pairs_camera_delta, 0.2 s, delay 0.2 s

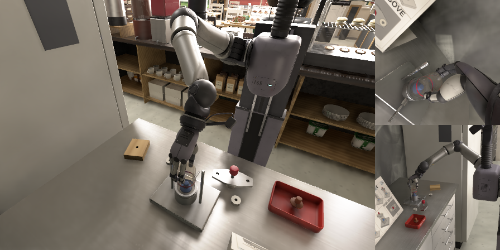R -5 120 485, -2 80 59, -49 51 -71, 43, tips 13 10 105, 20 66 106, 5 65 105, -8 36 46. Base. Camera 510, 2 -80 -59

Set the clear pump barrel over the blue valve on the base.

position x=+0 y=+0 z=+0 grip=+9 thumb thumb_x=+0 thumb_y=-5 thumb_z=+0 index index_x=+0 index_y=+5 index_z=+0 middle middle_x=+0 middle_y=+5 middle_z=+0 ring ring_x=+0 ring_y=+0 ring_z=+0 | base forward=+0 left=+0 turn_left=+0.0
